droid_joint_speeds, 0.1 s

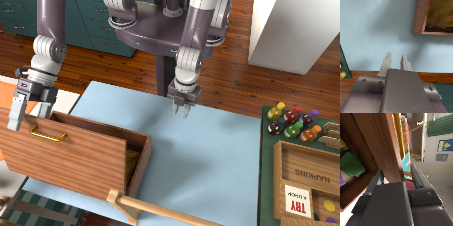R joints 4 21 25 95 1 -19 -91, 640 -227 1151, 84 -6 -54, 54 -3 84, 75. L joints -5 0 47 101 0 24 -3, 409 160 1045, 15 -1 -99, -13 -99 -1, 28. Torso joints 808. Base. Camera 809 225 1657, -53 -14 -84, -27 96 1

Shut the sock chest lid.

[-0.07, -0.03, 0.06, 0.08, 0.42, -0.16, -0.33, 0.20, 0.00, 0.01, 0.00, -0.01, 0.00, 0.00, -0.01, 0.70, 0.000, 0.000, 0.000, 0.00]
